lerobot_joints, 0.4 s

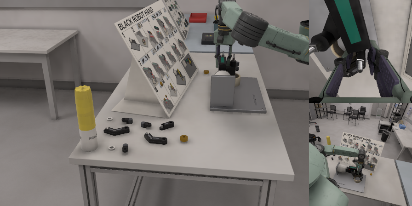R joints -64 110 76 126 66 89 -158, 591 -23 109, 0 -1 -100, 100 7 0, 30. Torso joints 619. Base. Camera 102 1392 609, 47 -77 -43, -86 -51 -2
{"j1.pos": -64.1, "j2.pos": 109.6, "j3.pos": 76.2, "j4.pos": 125.7, "j5.pos": 66.1, "j6.pos": 88.9, "j7.pos": -158.0, "grip.pos": 25, "t1.pos": 618.6, "forward.pos": 0.0, "left.pos": 0.0, "turn_left.pos": 0.0}

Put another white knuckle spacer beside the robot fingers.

{"j1.pos": -64.2, "j2.pos": 110.2, "j3.pos": 75.0, "j4.pos": 125.1, "j5.pos": 64.9, "j6.pos": 89.6, "j7.pos": -157.6, "grip.pos": 25, "t1.pos": 618.7, "forward.pos": 0.0, "left.pos": 0.0, "turn_left.pos": 0.0}
